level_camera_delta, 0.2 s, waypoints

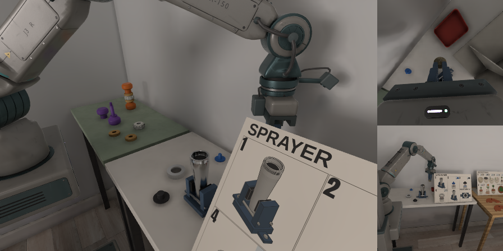R 163 252 417, -2 100 0, -10 0 -100, 11. Base. Camera 411, -3 42 91, 100 6 0

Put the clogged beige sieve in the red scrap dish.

R563565460500501498496 B500500500
